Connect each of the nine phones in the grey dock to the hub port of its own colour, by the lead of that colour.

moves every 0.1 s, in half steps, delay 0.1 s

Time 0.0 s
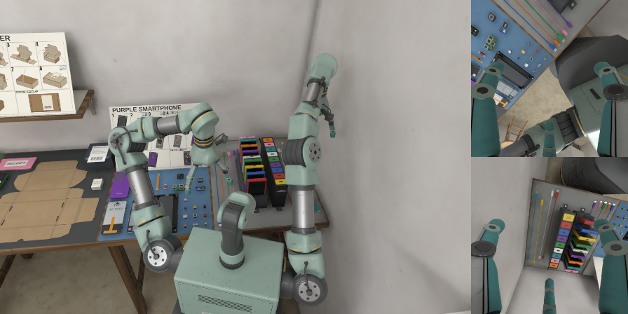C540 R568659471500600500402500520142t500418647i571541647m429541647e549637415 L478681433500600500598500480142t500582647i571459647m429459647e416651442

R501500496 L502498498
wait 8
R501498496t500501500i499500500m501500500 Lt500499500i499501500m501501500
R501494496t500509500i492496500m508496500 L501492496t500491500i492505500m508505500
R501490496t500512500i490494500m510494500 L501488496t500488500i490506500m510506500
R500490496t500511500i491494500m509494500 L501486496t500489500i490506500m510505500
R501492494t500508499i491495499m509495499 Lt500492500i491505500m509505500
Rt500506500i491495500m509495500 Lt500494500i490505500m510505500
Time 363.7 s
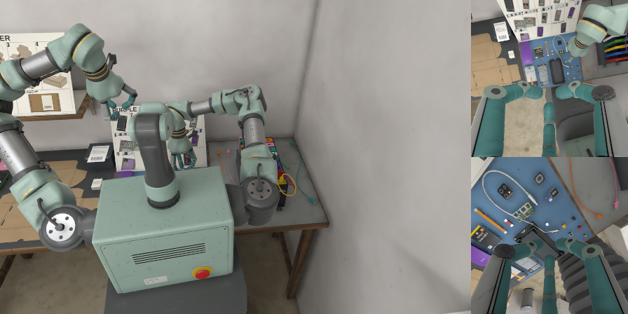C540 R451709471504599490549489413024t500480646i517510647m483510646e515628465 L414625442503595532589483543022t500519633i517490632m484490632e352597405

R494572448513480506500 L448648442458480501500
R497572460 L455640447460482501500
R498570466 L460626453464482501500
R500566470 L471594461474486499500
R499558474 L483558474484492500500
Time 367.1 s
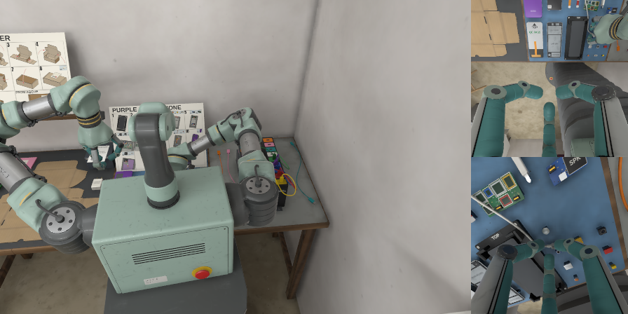C540 R450742460499600501560501420019t500482647i515509647m485508646e511649466 L401660427501600500580499560022t500519633i517490632m484490632e338620404

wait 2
R502504498
R502508498
R502516500
R502518500
R502516500
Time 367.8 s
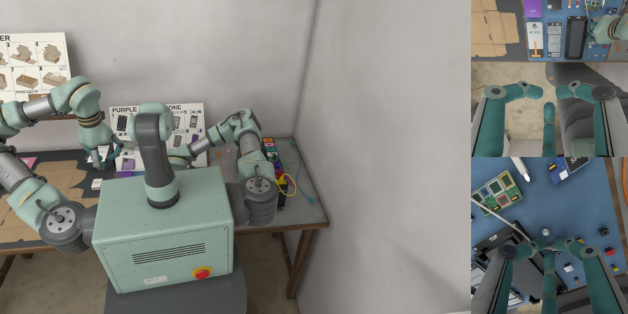C540 R449744460499600500560501420020t500482647i515509647m484509647e511650466 L401660427501600500580499560022t500519633i517490632m484490632e338620404

hold
hold
hold
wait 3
R504500500t500504500i496498500m504498500
Rt500505500m505497500
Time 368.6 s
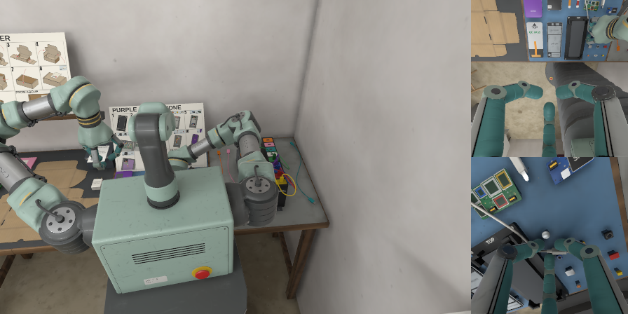C540 R449746460499600501560501420020t500482647i515509647m485509647e511652466 L401660427501600500580499560022t500519633i517490632m484490632e338620404

Rt500505500i496498500
Rt500502499i497498499m503498499
Rt500505498i494496497m506497497
Ri494496497m506497497
hold
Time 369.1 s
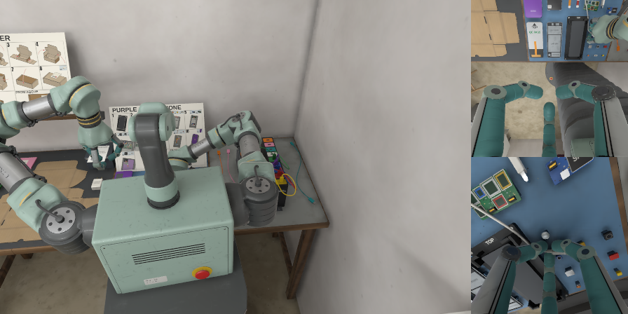C540 R450746460499600500560501420008t500489646i511505646m489506646e511652466 L401660427501600500580499560022t500519633i517490632m484490632e338620404

hold
hold
R502496498m505497498
R502490500t500503499i495499498m506497497
R502484500i494499498
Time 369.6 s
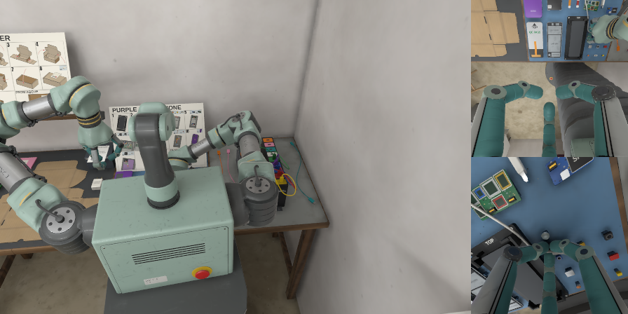C540 R450746460499600501560501420005t500490645i510504645m490506646e511652466 L401660427501600500580499560022t500519633i517490632m484490632e338620404

R502476500m506497497
R504470500
R504466501t500503499
R504466501
R502470502
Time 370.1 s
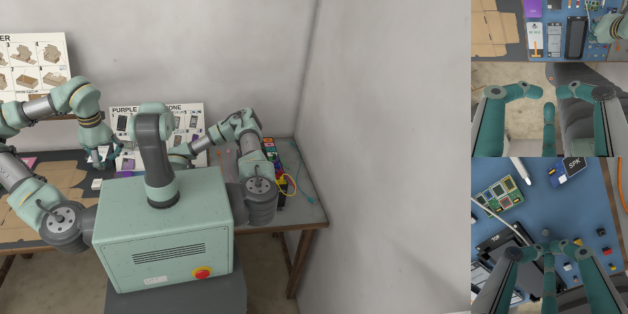C540 R450742461499600501560501420004t500492645i509503645m490506646e512649467 L401660427501600500580499560022t500519633i517490632m484490632e338620404

Rt500502499i495499498
Rt500501499i496500498m505497498
R502494498t500500499i497500499m504498499
Rt500499500i498501499m503498499
Rt500501500i497501499
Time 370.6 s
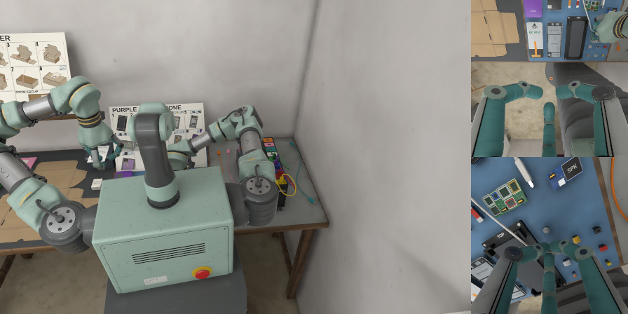C540 R450739461499600501560501420005t500491645i510503645m490505646e512647467 L401660427501600500580499560022t500519633i517490632m484490632e338620404

Rt500502499i495499498m506497497
Rt500503499i494499498m507497497
hold
Rm506497497
Rt500501500i496500499m505498498
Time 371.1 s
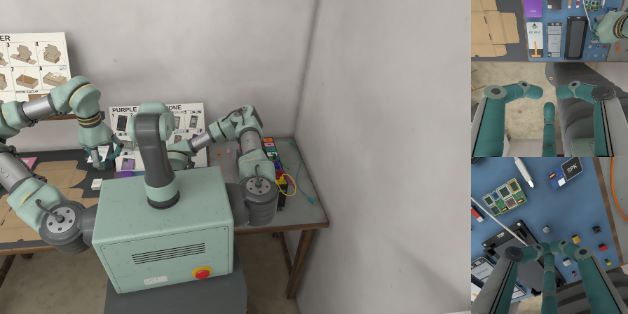C540 R450739461499600501560501420004t500491645i509503646m490505646e512647467 L401660427501600500580499560022t500519633i517490632m484490632e338620404

R504494500500502500500i497501499m503498498
R502488502500504500500t500500501i498501499m503499499
R503474506500506500500
R503458510500508500500i498501500m503499499
R504444514500512500500
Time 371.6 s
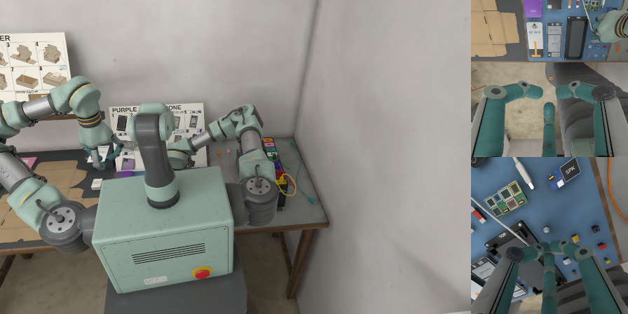C540 R450737462500600501559501419005t500491646i510503646m490506647e512646467 L401660427501600500580499560022t500519633i517490632m484490632e338620404

R504436518500514500500
R505428522500516500500
R505424528500516500500
R506418533500516500500
R507416539500516500500
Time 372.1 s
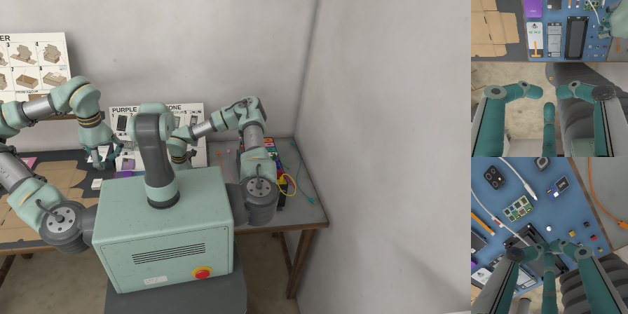C540 R450725466500600501551501414005t500491647i510504646m490506647e515639467 L401660427501600500580499560022t500519633i517490632m484490632e338620404

R509414541500516500500
R507412541500516500500
R507410541500516500500
R509412539500516500500
R510410533500516500500
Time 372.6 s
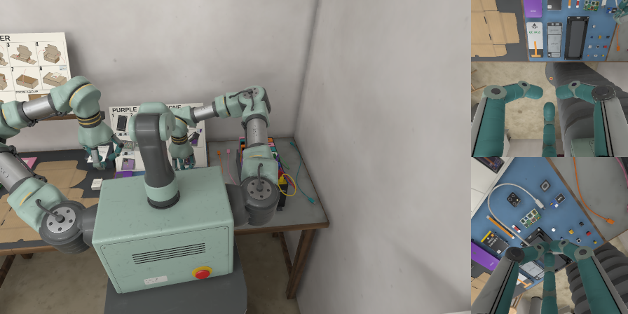C540 R451708474500600501541501409005t500491647i510504646m490506647e518628466 L401660427501600500580499560022t500519633i517490632m484490632e338620404

R511408523500514500500
R511406511500512500500
R512404500500510500500
R513402494500510500500
R515400492500512500500
